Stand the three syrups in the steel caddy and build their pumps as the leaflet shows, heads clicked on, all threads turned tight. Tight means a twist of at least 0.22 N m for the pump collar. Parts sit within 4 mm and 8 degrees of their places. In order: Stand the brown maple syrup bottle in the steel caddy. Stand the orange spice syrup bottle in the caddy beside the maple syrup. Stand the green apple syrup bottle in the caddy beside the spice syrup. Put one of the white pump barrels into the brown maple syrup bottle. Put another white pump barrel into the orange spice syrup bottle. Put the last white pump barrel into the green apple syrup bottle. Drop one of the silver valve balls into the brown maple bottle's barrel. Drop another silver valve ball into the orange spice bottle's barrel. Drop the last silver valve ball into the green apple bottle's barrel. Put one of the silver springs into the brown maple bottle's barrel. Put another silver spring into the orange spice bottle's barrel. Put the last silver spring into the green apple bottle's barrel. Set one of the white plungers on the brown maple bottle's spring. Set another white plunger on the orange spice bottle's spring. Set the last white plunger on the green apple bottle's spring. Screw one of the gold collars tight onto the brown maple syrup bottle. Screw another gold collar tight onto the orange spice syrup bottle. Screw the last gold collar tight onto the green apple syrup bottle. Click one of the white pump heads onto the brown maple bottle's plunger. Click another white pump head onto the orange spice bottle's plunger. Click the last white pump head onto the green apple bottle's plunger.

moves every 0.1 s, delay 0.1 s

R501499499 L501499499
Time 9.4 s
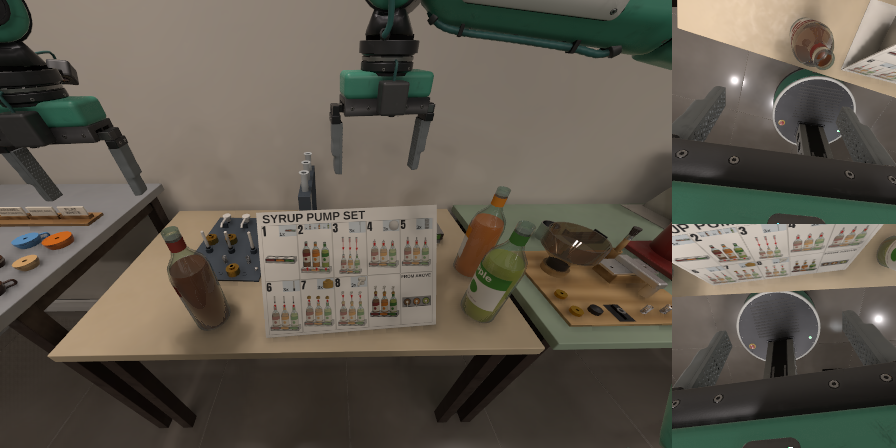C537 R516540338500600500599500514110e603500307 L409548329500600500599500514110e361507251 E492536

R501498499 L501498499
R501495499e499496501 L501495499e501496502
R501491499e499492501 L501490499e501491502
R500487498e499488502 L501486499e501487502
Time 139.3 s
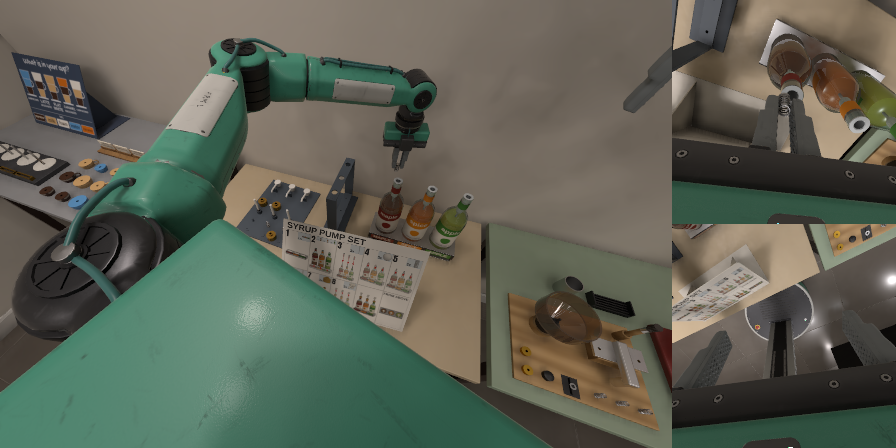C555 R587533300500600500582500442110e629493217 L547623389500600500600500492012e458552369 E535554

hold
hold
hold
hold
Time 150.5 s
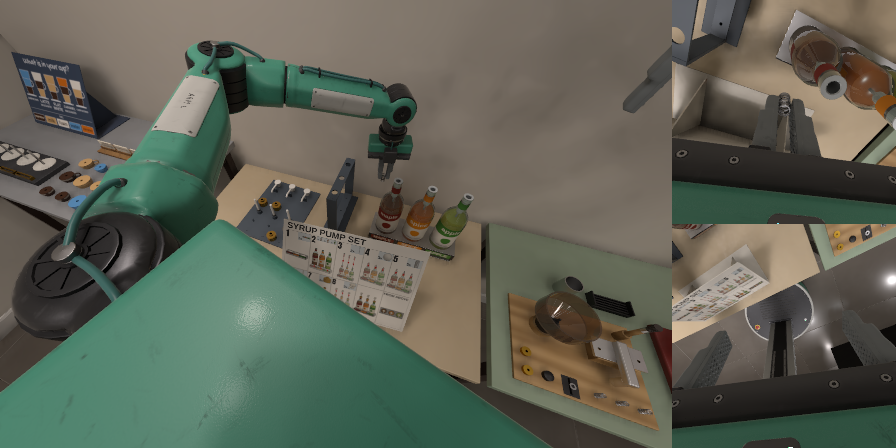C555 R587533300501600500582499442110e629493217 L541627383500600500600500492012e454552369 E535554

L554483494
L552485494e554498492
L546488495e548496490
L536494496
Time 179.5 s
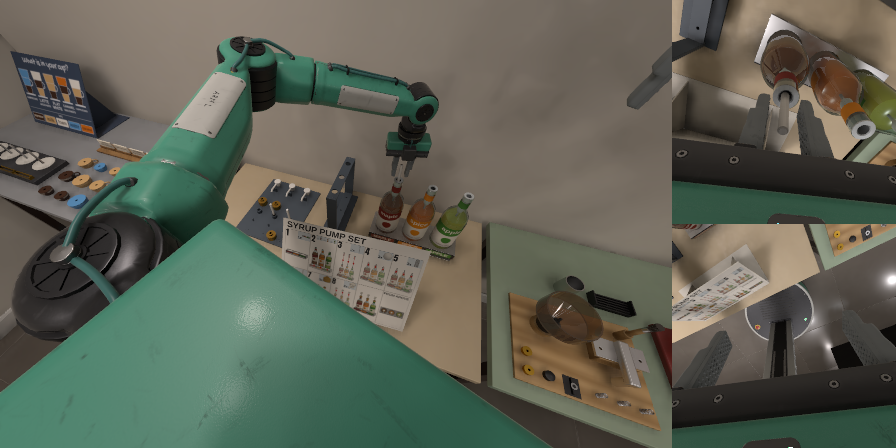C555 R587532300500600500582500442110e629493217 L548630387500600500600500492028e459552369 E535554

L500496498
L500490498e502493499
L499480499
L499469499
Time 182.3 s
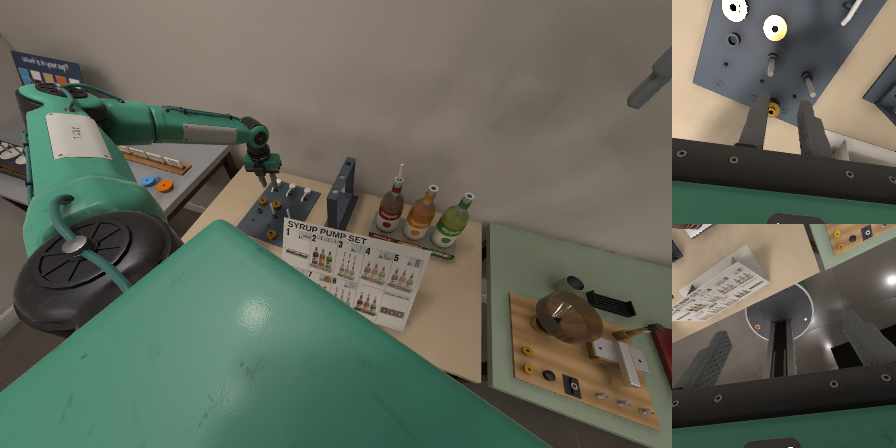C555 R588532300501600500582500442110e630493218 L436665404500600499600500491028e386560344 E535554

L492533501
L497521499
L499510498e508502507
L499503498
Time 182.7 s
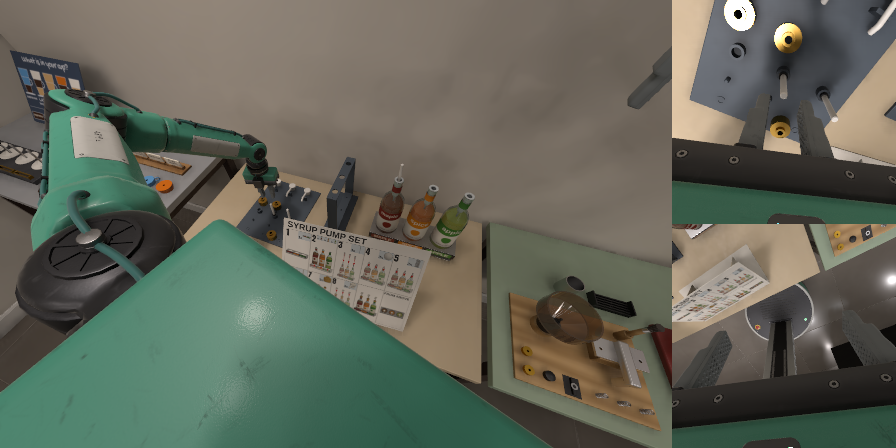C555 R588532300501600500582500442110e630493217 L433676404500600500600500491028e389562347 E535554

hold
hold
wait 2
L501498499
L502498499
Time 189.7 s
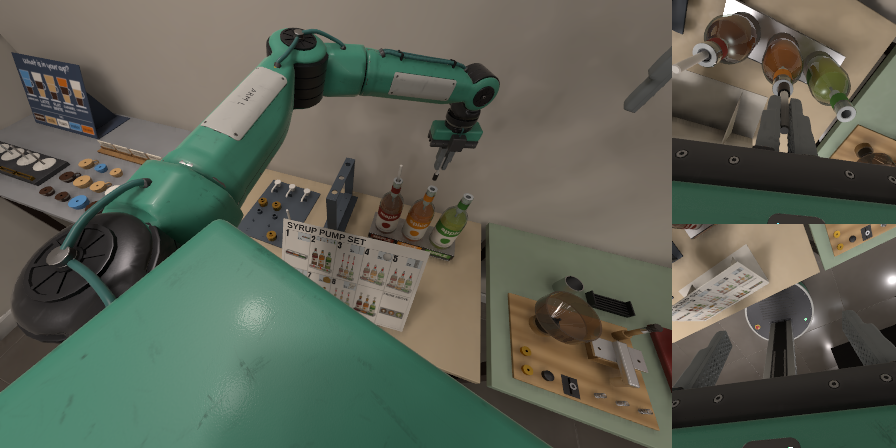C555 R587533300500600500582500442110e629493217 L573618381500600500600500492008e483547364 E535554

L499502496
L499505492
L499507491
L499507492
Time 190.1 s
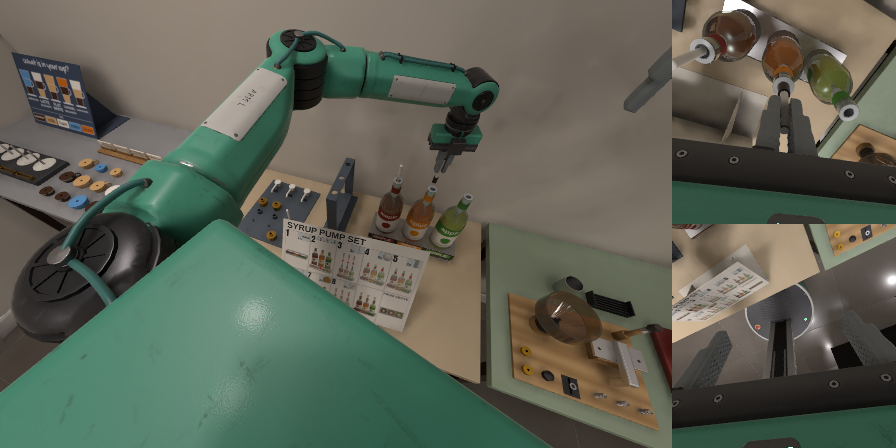C555 R587533300500600500582500442110e629493217 L573620379500600500600500492008e482548364 E535554

L499506495
L499506498
L499508499
L499510499
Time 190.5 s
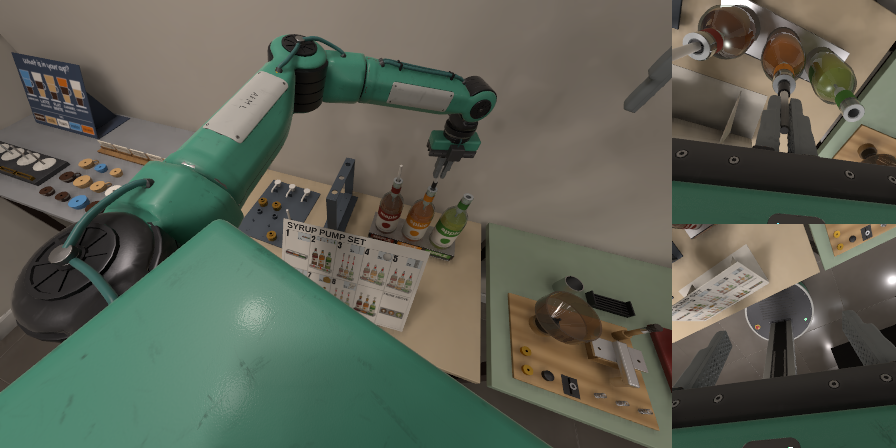C555 R587533300500600500582500442110e629493217 L573624378500600500600500492008e483550364 E535554

L499510499e505505499
L499510499e505504498
L499510499
L499509499
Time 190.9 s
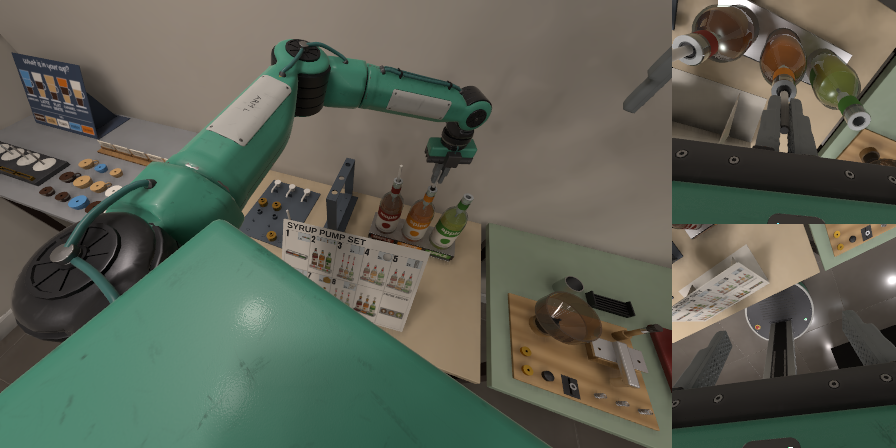C555 R587532300500600500582500442110e629493217 L573628378500600500600500492008e483551364 E535554

L499503500
hold
L499499499
hold
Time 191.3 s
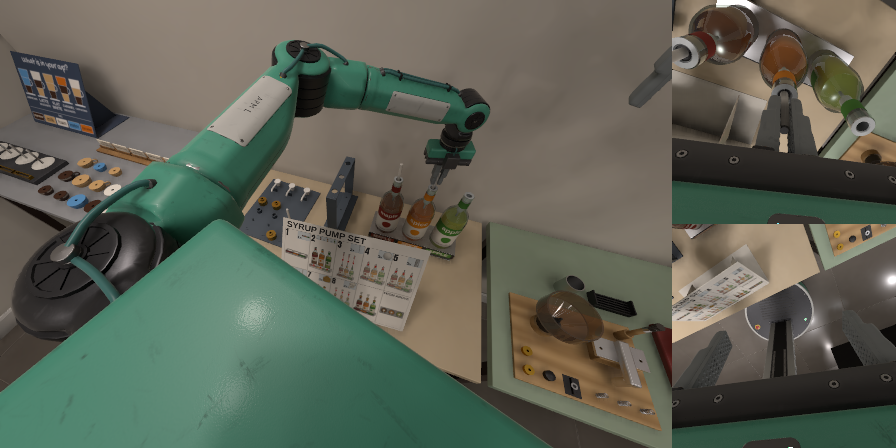C555 R587532300500600500582500442110e629493217 L573629378500600500600500492008e483551364 E535554

L499499499500499500520
hold
L499499499500500500500
hold
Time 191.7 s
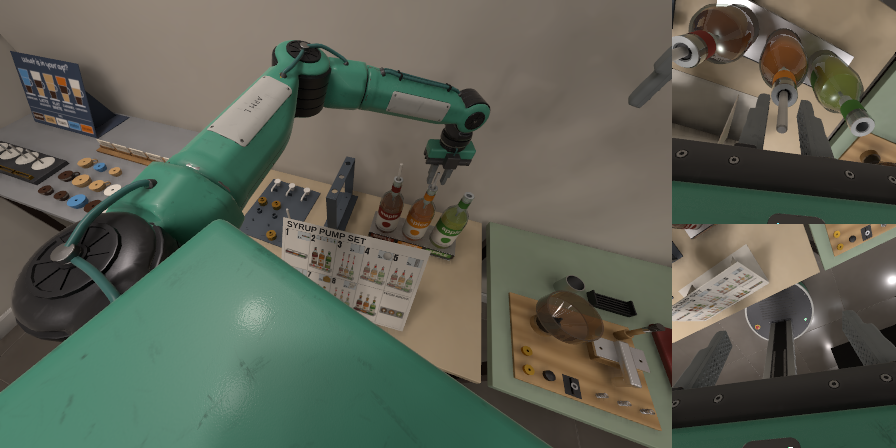C555 R587532300500600500582500442110e629493217 L573629378500600500600500492028e483551364 E535554

L499498499
L499493499
L499485499
L499473499
L497465499
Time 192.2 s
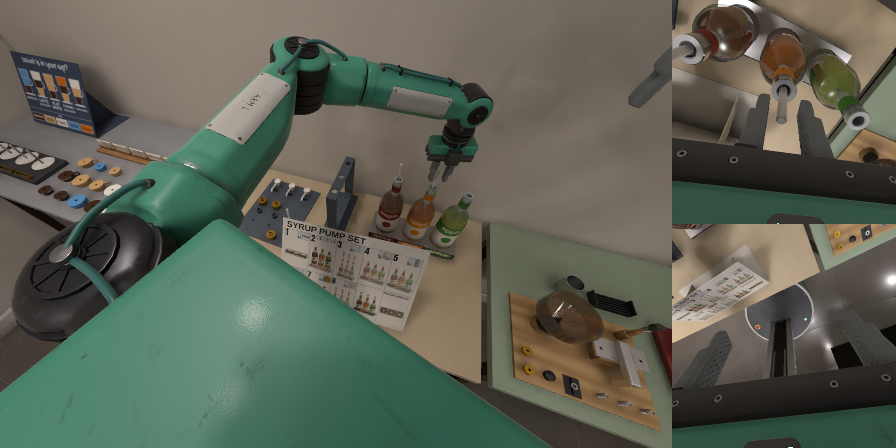C555 R587532300500600500582500442110e629493217 L573623378500600500600500492028e483549364 E535554

L491471499
L483483498e486489503
L469498498e473493506
L457510498
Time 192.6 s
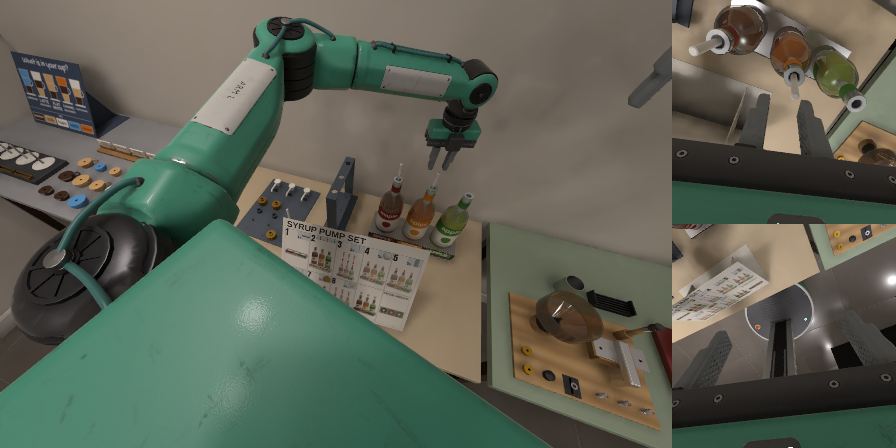C555 R587532300500600500582500442110e628493217 L565615378500600500600500492028e474543366 E535554

L448517498
L443518497
L442519496
L442519497e451507501
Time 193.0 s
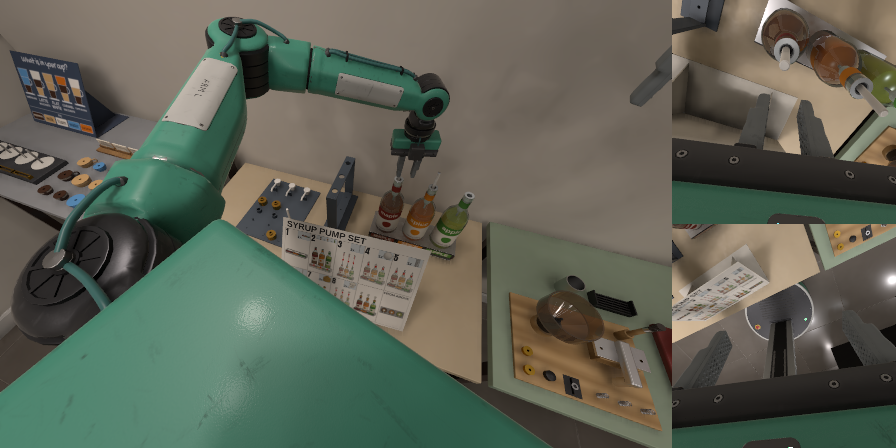C555 R587531300500600500582500442110e629493217 L542623376500600500600500492028e452546369 E535554

L443520499e452506498
L444519501e452507495
L443520503e451509492
L443519506e451509489
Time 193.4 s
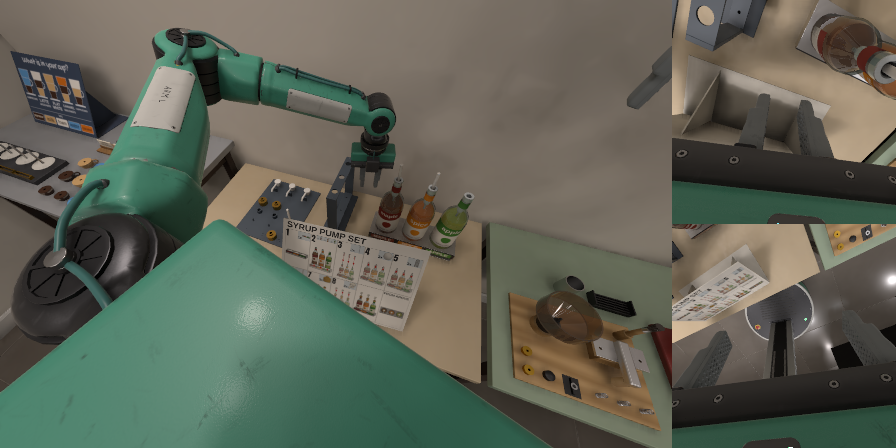C555 R588532300500600500582500442110e629493217 L517632377500600500600500492028e429549366 E535554

L444519509e453509487
L444519510e456509485
L446519513e461509484
L447520515e463510483
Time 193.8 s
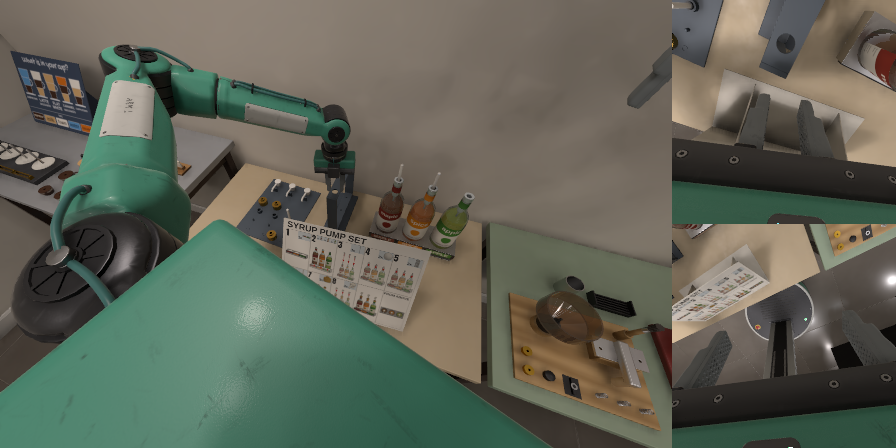C555 R588532300501600500582500442110e629493217 L493641382500600500600500492028e409553360 E535554

L448519517e466507482
L448518519501500500500e471505483
L447519521e474506483
L449522520e479507485
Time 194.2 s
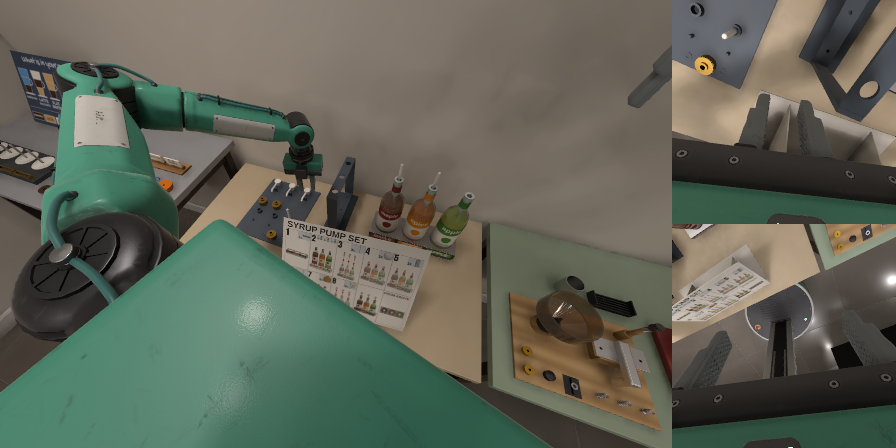C555 R588532300501600500582500442110e629493217 L469650391500600500600500492028e395556351 E535554

L455530517e488508491
L462537514e498509498
L474540510e507509505
L485540505
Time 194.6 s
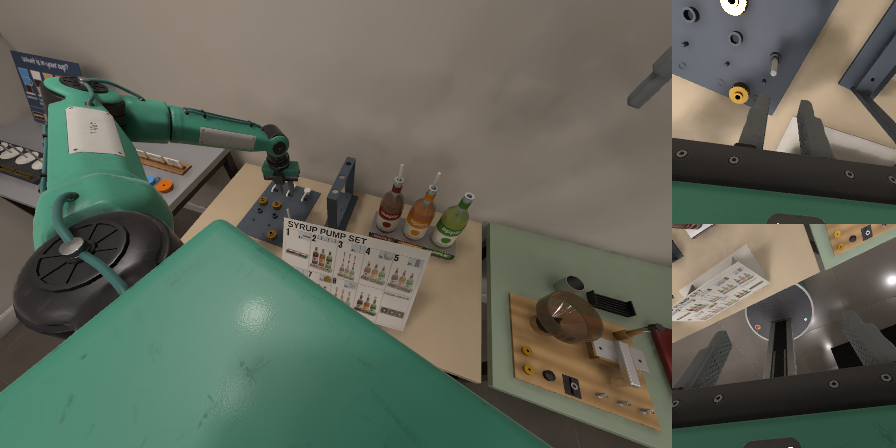C555 R588532300501600500582499442110e630493218 L453666397500600499600500492028e392560349 E535554

L494529502
L498518499
L500507499
hold
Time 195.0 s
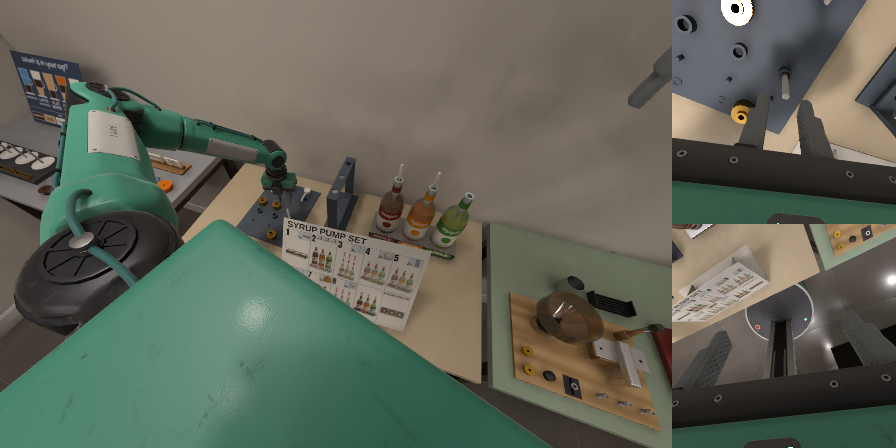C555 R588532300501600500582500442110e629493217 L450676398500600500600500492028e395563351 E535554

hold
hold
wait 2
L501498498
L502498498
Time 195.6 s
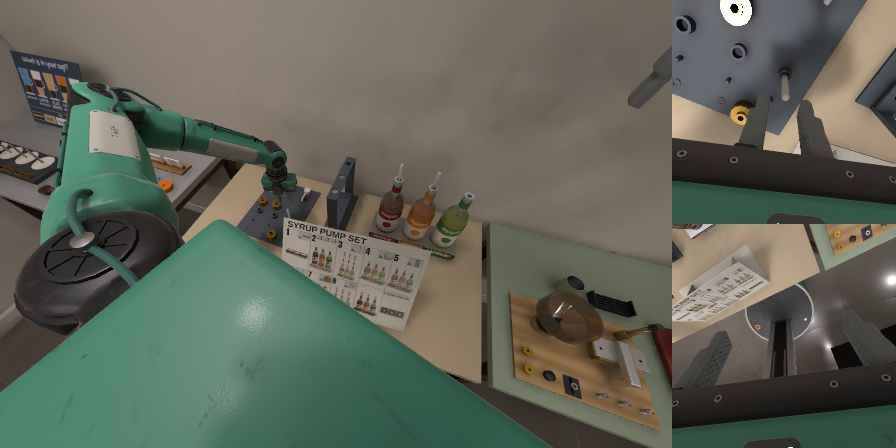C555 R588532300501600500582500442110e630493217 L451676398500600500600500492028e395563351 E535554

hold
hold
hold
L501506495
L501514492
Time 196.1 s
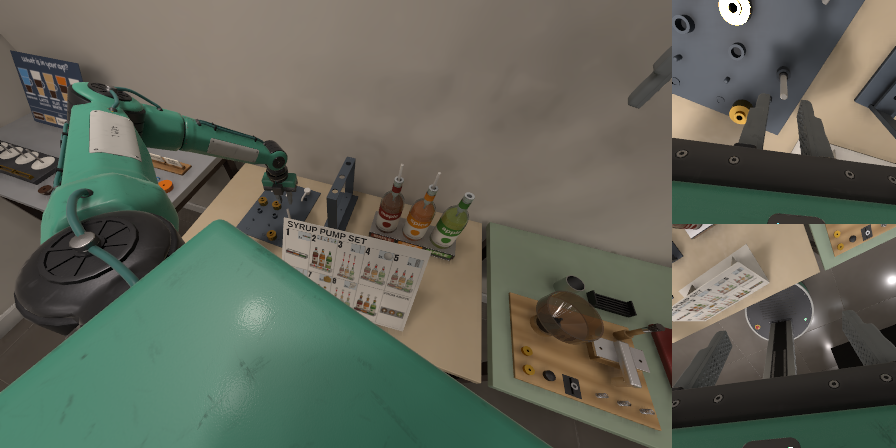C555 R588532300501600500582500442110e629493217 L451676398500600500600500492028e396563352 E535554

L501516494
L500516497
L500518498
L501522498
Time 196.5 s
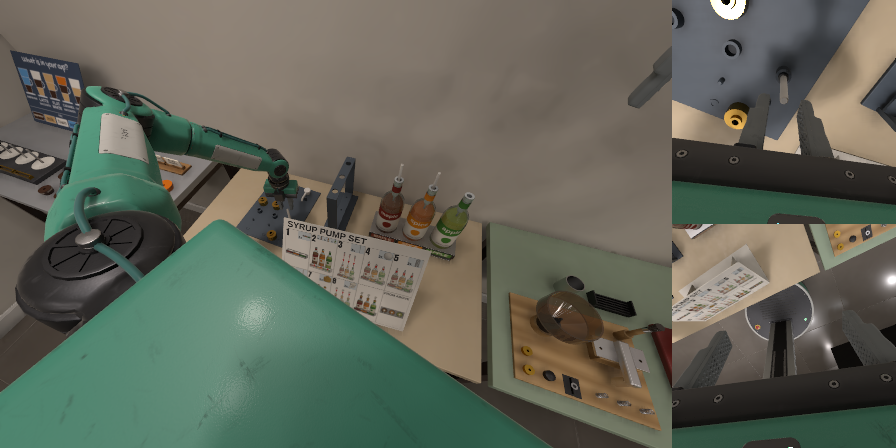C555 R588532300501600500582500442110e629493217 L451684396500600500600500492028e399566353 E535554

L501522499e515510508
L501521499e516509508
L500512499
hold
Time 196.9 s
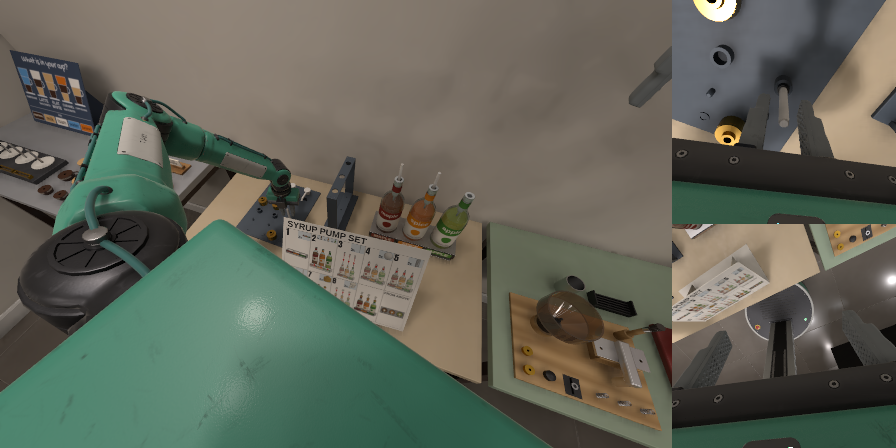C555 R588532300501600500582500442110e629493217 L452694396500600500600500492028e404570356 E535554

hold
hold
L500498499500500500472
hold
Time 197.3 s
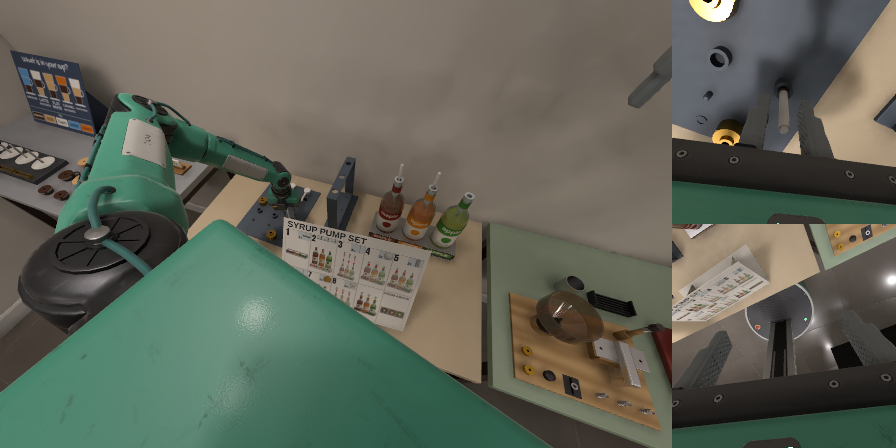C555 R588532300501600500582500442110e629493217 L451694396500600500600500492025e404570356 E535554

hold
hold
hold
L500492499
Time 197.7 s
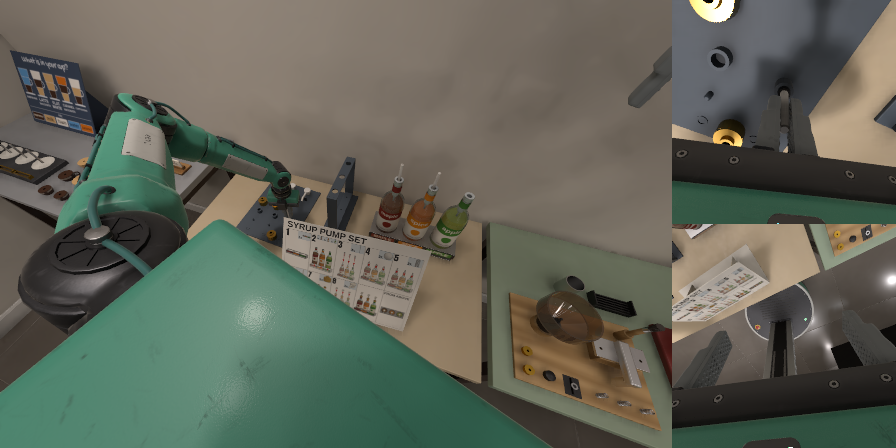C555 R588532300501600500582500442110e629493217 L451694396500600500600500492008e404570356 E535554

L501483498
L501470498
L504459496
L511452490
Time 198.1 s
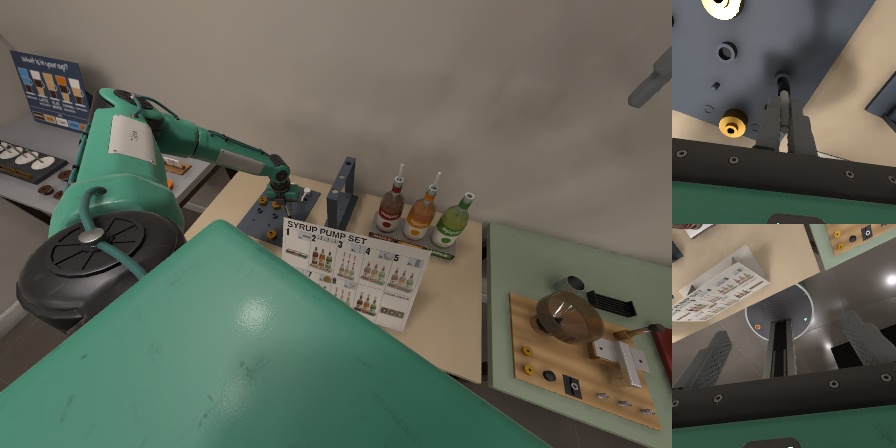C555 R588532300501600500582499442110e629493217 L452682395500600500600500492008e397565353 E535554

L520450483
L531457477e497487499
L540466471e508491506
L545473467e516495511
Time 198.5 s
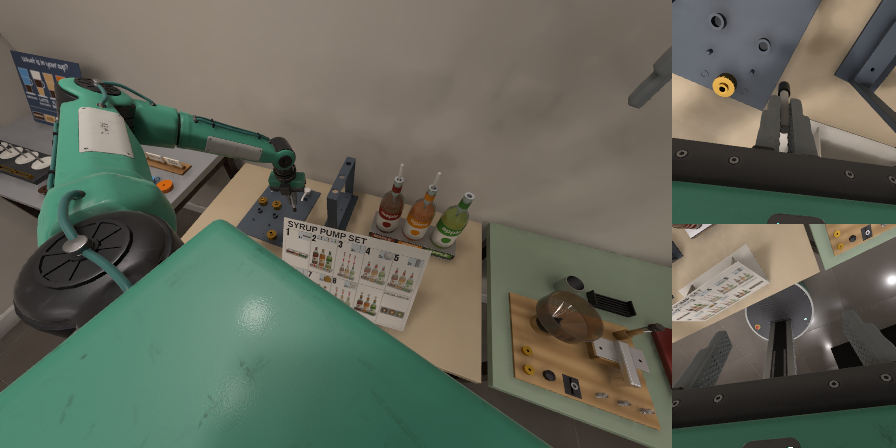C555 R588532300501600500582499442110e630493218 L465664387500600500600500492008e395559351 E535554

L546478465e519495513
L546480465e524497515
L546479465e530496517
L546479466e533494518
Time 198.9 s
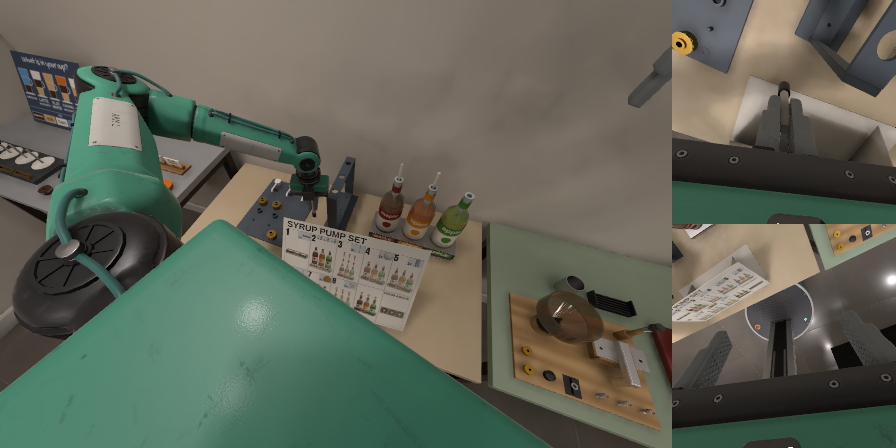C555 R588532300501600500582499442110e629493218 L485655372500600500600500492008e404557357 E535554

L546479467
L548480469499500500500
L549479473
L552478478e550493516
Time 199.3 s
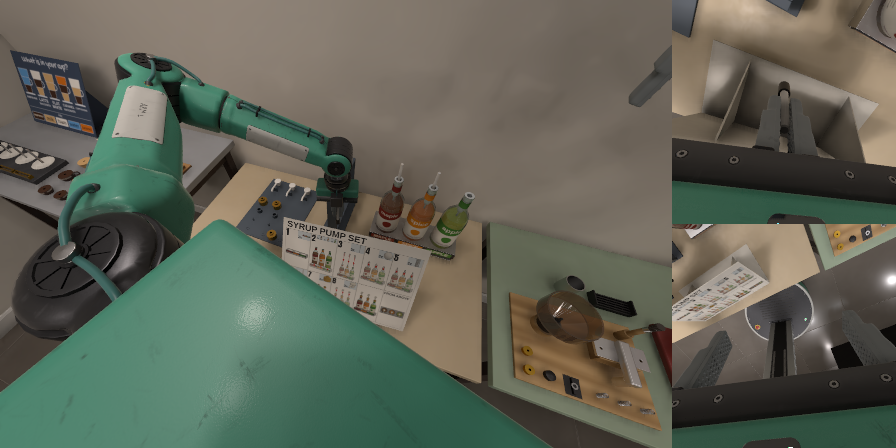C555 R588531300501600500582499442110e629493218 L506645359500600500600500492008e421555364 E535554

Re501501502 L553478483e553490513
L555478488e555491510
L554478494e554493506
L554477501
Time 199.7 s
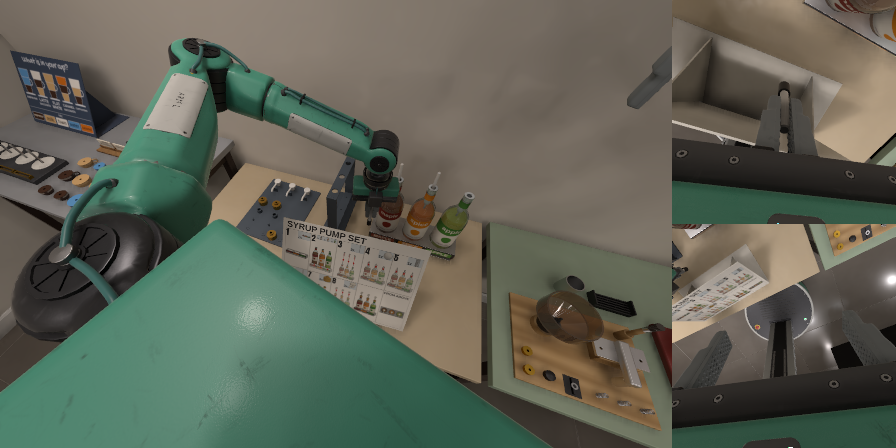C555 R588532300500600500582500442110e629493218 L530636355500600500600500492008e444551369 E535554

L555478505
L554479510
L554479514
L553480516e550494492
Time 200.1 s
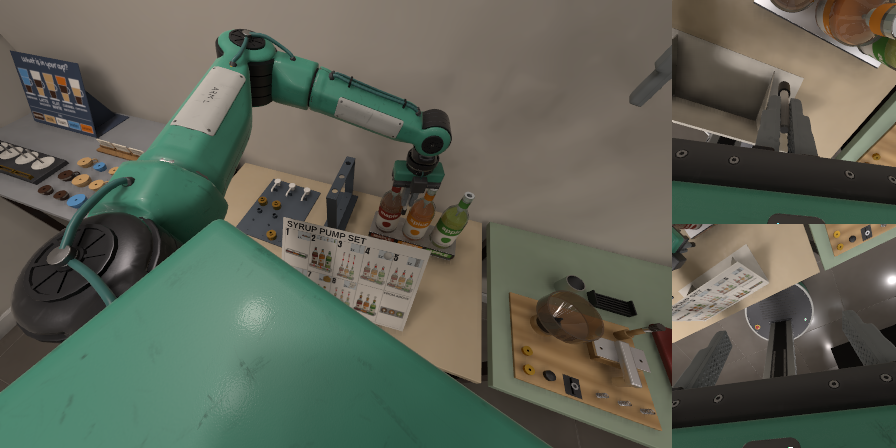C555 R587531300501600500582500442110e629493217 L554627359500600499600500492008e465549368 E535554

L553480516
L553479516
L553479517
L552480517
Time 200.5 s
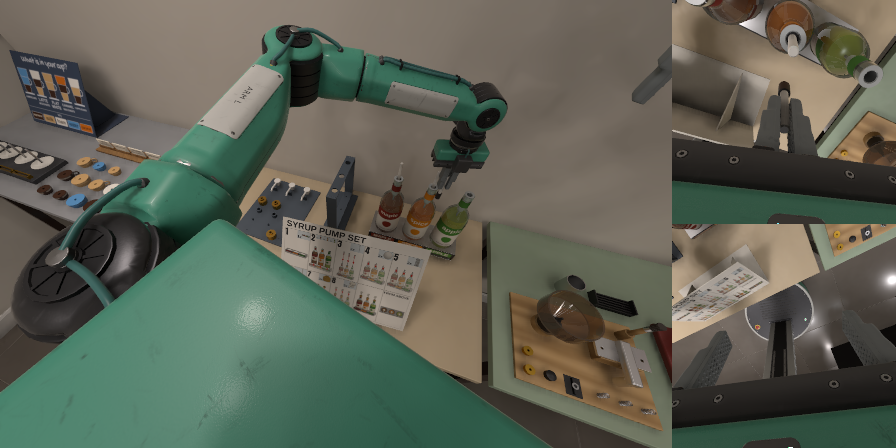C555 R587531300501600500582500442110e629493217 L578618367500600499600500492008e487547362 E535554

L548483515e553500476
L540488513
L530494510
L515505506
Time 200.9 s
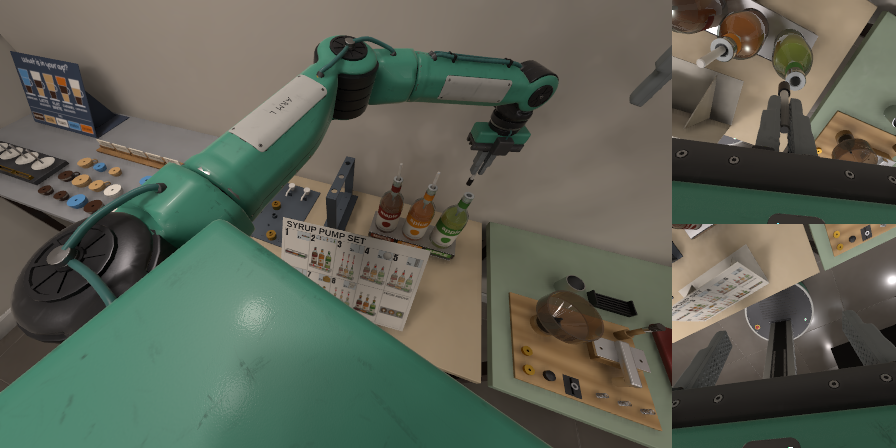C555 R587531300500600500582500442110e628493218 L596613373500600499600500492008e505548353 E535554

L505510504
L500507502
hold
hold
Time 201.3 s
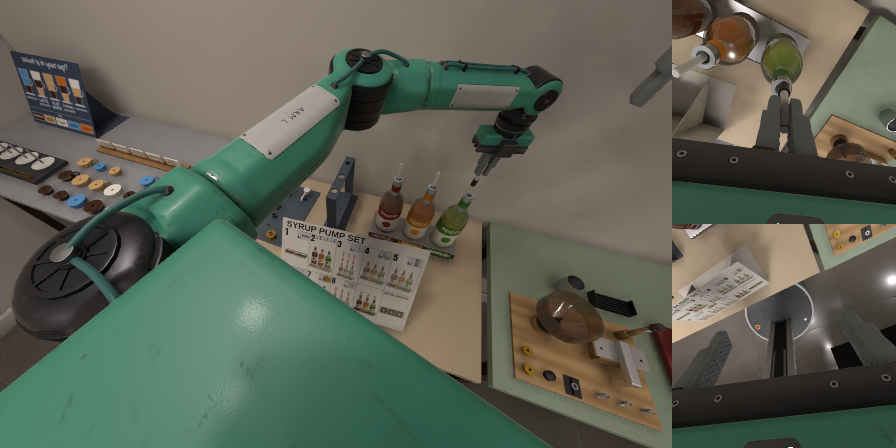C555 R587531300500600500582500442110e629493217 L598616374500600500600500492008e508550351 E535554

hold
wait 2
L496500500
hold
hold
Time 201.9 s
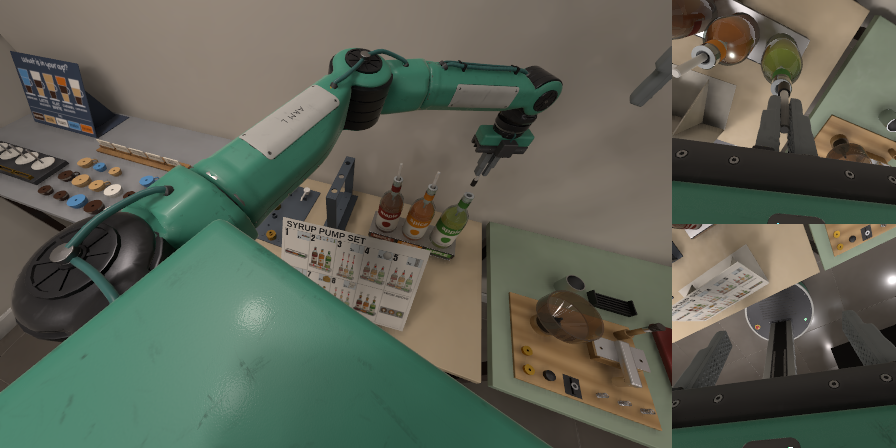C555 R587531300500600500582500442110e628493217 L598616374500600500600500492008e507550352 E535554

hold
hold
Re502497503 L498502495
L497505492
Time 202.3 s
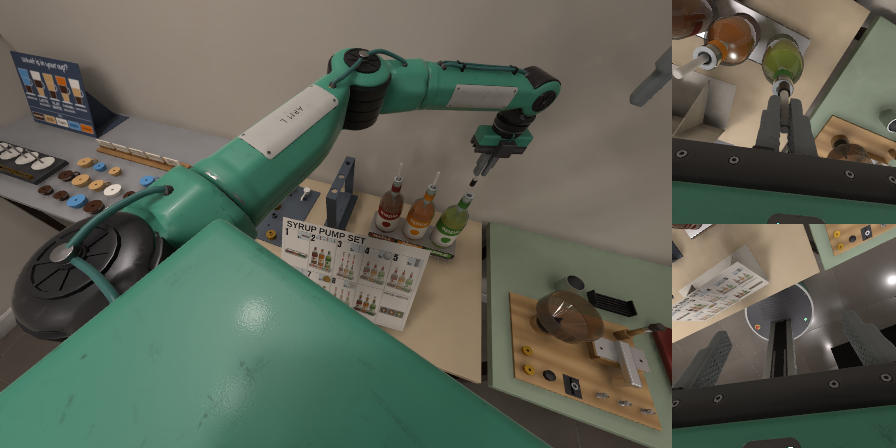C555 R587532300500600500582500442110e629493217 L598618373500600500600500492008e507551352 E535554

L497507491
L498508491
L498506495
L498507498
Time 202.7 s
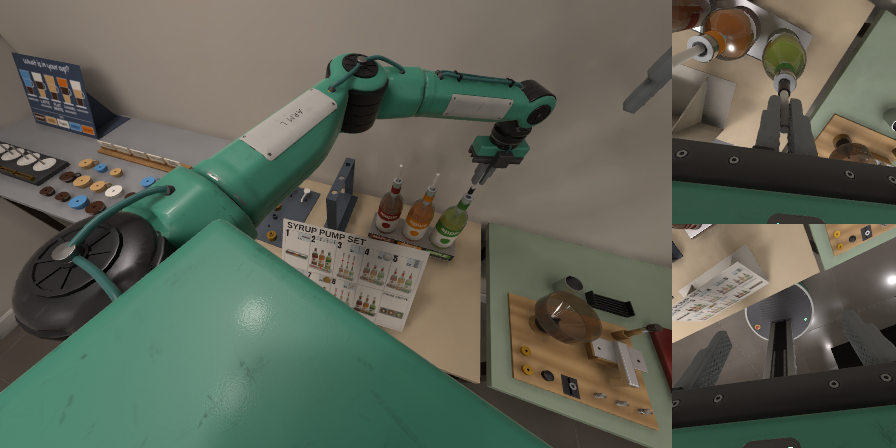C555 R587533300500600500582500442110e629494217 L597622370500600500600500492008e507553352 E535554

L498508500
L499509499
L499510499
L498511500
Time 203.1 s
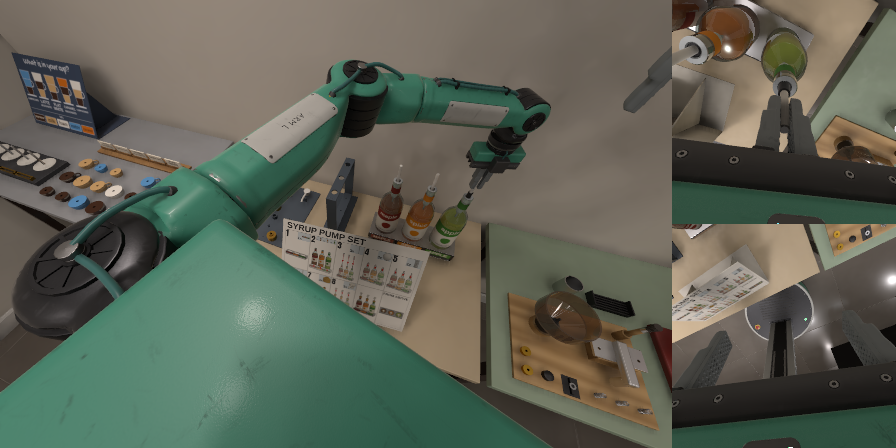C555 R587533300500600500582500442110e629494217 L597626370500600500600500492008e507555352 E535554

L498510500
L498509499
L498505499
L498501500
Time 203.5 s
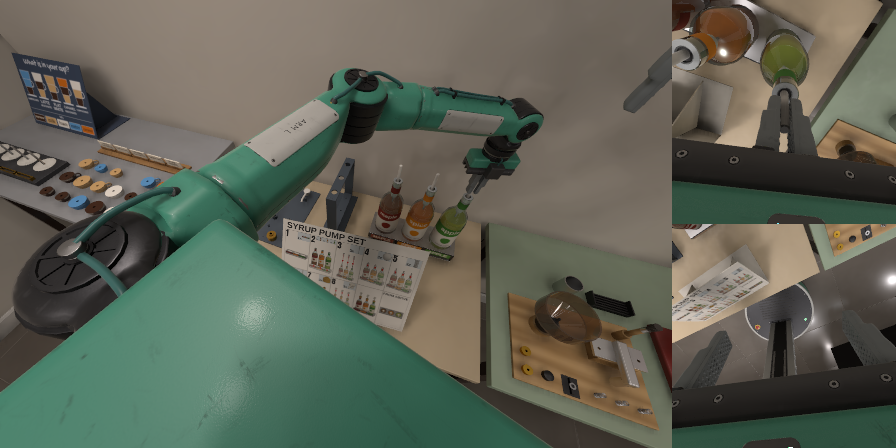C555 R587533300500600500582500442110e629494217 L597630370500600500600500492008e507558352 E535554

hold
hold
L498499500500500500516
hold
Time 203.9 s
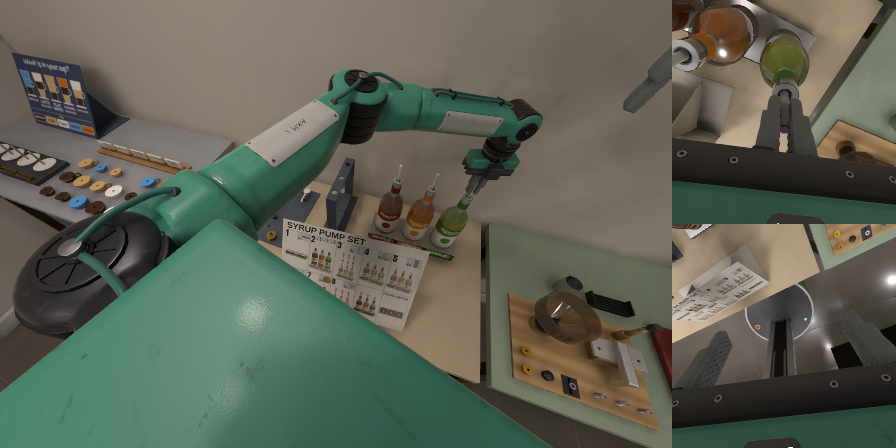C555 R587533300500600500582500442110e629494218 L597630370500600500600500492016e507558352 E535554

hold
L499498499
L499497499
L499493499
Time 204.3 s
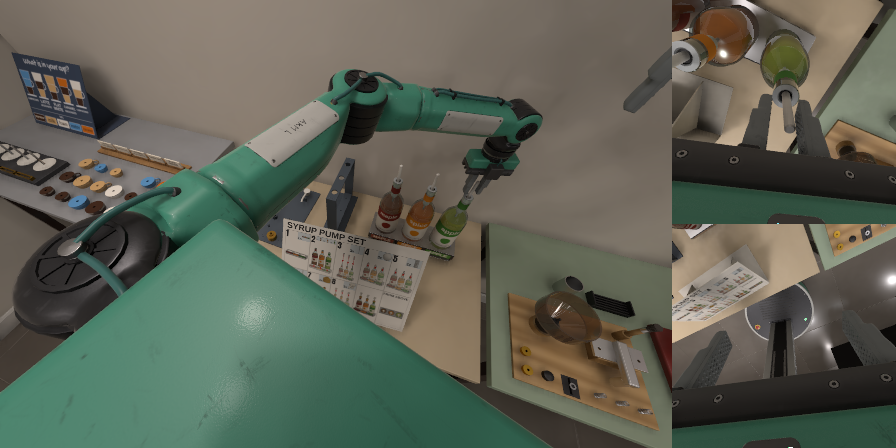C555 R587533300500600500582500442110e629494217 L597630370500600500600500492024e507558352 E535554

L498486499
Re500501503 L498475499e501486499
L498467498
L494469494
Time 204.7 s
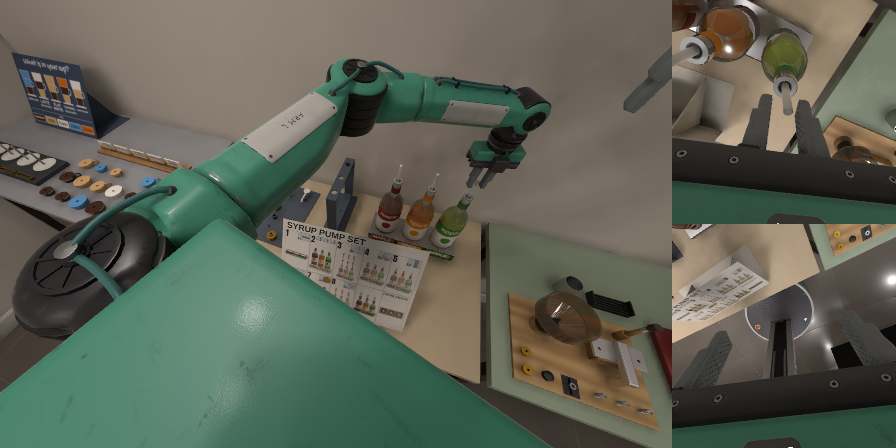C555 R587533300500600500582500442110e629494217 L597621370500600500600500492024e506552352 E535554

L489478488
L482492478
L476502468e481493511
L474506465
